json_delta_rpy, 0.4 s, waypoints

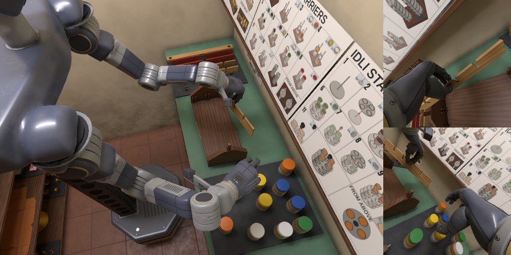R 479 -265 242, 32 20 -93, 80 48 37, 71, tips 15 4 125, 23 90 126, 6 90 125, -10 40 66, -21 39 60. L 549 54 201, -2 11 -99, -98 -18 0, 1, tips 15 -38 124, 24 -54 125, 6 -54 125, -10 -43 56, -22 -41 51. Base. Camera 308 -485 944, 6 52 -85, 97 -22 -6

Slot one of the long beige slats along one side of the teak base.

{"right": {"position": {"x": -0.2, "y": 0.6, "z": 0.3}, "grip": 0.75, "thumb": {"thumb_x": 0.1, "thumb_y": -0.8, "thumb_z": 0.0}, "index": {"index_x": 0.0, "index_y": -0.2, "index_z": 0.0}, "middle": {"middle_x": 0.3, "middle_y": 0.3, "middle_z": 0.0}, "ring": {"ring_x": -0.8, "ring_y": 0.2, "ring_z": 0.3}, "little": {"little_x": -0.2, "little_y": 0.0, "little_z": -0.3}}, "left": {"position": {"x": 10.1, "y": -0.1, "z": -89.9}, "rotation": {"roll": 2.4, "pitch": -1.0, "yaw": -12.0}, "grip": 0.00, "thumb": {"thumb_x": 1.7, "thumb_y": -12.9, "thumb_z": -4.7}, "index": {"index_x": -1.6, "index_y": 6.9, "index_z": -2.8}, "middle": {"middle_x": -0.3, "middle_y": 6.8, "middle_z": -3.2}, "ring": {"ring_x": -0.3, "ring_y": 0.5, "ring_z": 0.1}, "little": {"little_x": 0.5, "little_y": 0.2, "little_z": 0.3}}, "base": {"forward": 0.1, "left": 0.0, "turn_left": 0.0}}
